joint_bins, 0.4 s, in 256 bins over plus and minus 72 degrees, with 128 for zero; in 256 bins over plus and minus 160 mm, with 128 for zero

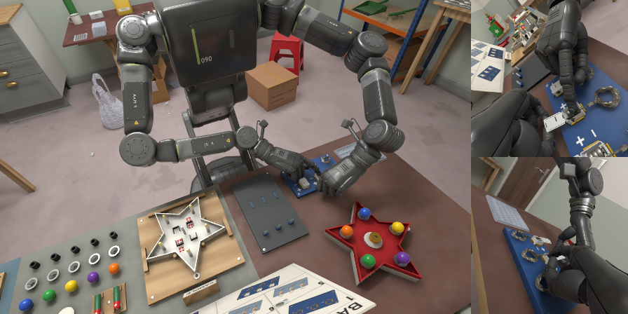R joints 52 20 -87 102 1 -43 60, 432 118 787, 28 29 -91, 64 66 41, 0, tips 33 78 94, 29 110 121, 5 40 64, -10 38 59, -22 37 54. L joints 71 39 -85 71 113 -59 -71, 518 170 788, 0 0 -100, -1 100 0, 0, tips 17 -42 104, 19 -51 106, 7 -45 63, -10 -43 57, -22 -42 51. Torso joints 280. Base. Camera 817 -205 1420, -65 20 -74, 37 93 -8

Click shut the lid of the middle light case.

128 128 128 128 128 128 128 0 128 128 128 128 128 128 128 128 128 128 128 128 128 128 128 130 132 128 136 127 128 133 0 126 138 134 126 118 134 128 127 128 128 128 128 128 128 128 128 128 128 128
